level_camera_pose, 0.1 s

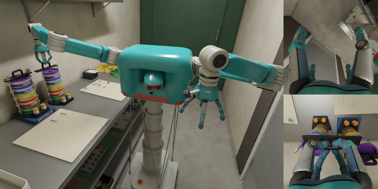R -660 340 1091, 0 100 0, -91 0 -42, 12, tips 0 -12 121, 13 0 121, 0 13 121, -13 0 120. L 224 356 506, 0 100 0, -95 0 32, 126, tips 0 73 123, 73 0 123, 0 -73 123, -73 0 123. Base. Camera 696, 0 47 88, 100 0 0
R335585523500600500409500458012t500500500i500500500m500500500r500500500 L556589377500600500405500532126t500500500i500500500m500500500r500500500 B500500500

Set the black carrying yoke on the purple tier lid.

R329585535500600501409500458000t500525481i464500468m500464468r534500471
